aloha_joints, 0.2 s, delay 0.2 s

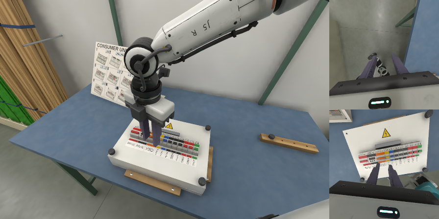R joints 132 15 -128 106 -52 60 122, 406 -62 121, 0 1 -100, -82 -57 -1, 32. L joints 106 77 -87 119 102 -104 -69, 360 352 163, 0 0 -100, 92 -38 0, 55. Torso joints 347. Base. Camera 150 -25 473, 71 -23 -67, -30 -95 0
[1.843, 1.342, -1.525, 2.075, 1.780, -1.811, -1.204, 0.43, 2.303, 0.256, -2.235, 1.844, -0.911, 1.051, 2.122, 0.25, 0.347, 0.000, 0.000, 0.000]

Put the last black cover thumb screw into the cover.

[1.844, 1.341, -1.525, 2.075, 1.780, -1.812, -1.203, 0.43, 2.278, 0.641, -2.211, 2.040, -1.125, 1.198, 1.691, 0.28, 0.346, 0.000, 0.000, 0.000]
